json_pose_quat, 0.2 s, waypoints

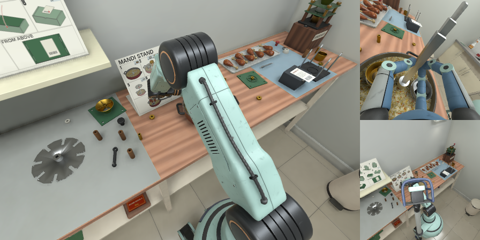R 459 -258 155, -30 -93 -22, -95 31 -1, 8, tips 0 -17 145, 5 8 143, -5 8 142. Base. Head -32 52. Camera 36 170 670, 52 -33 -79, -53 -85 0
{"arm": {"position": [0.459, -0.258, 0.155], "rotation": [0.504, 0.456, -0.634, 0.369], "gripper": 0.008, "thumb": [0.000, -0.017, 0.145], "index": [0.005, 0.008, 0.143], "middle": [-0.005, 0.008, 0.142]}, "base": [0.000, 0.000, 0.000], "head": [-0.558, 0.906]}

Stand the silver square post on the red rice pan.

{"arm": {"position": [0.459, -0.258, 0.121], "gripper": 0.022, "thumb": [0.000, 0.012, 0.128], "index": [-0.020, -0.011, 0.118], "middle": [0.019, -0.011, 0.119]}}
